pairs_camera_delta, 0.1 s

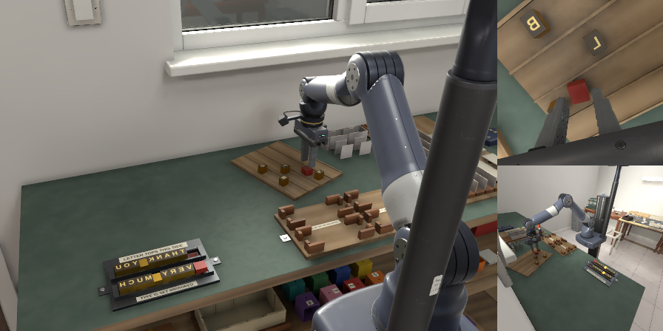R 178 -16 1367, -1 86 50, -43 -46 78, 31. Base. Camera 728, 1 -86 -50

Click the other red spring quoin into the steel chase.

position x=+0 y=+0 z=-1 | base forward=+0 left=+0 turn_left=+0.0
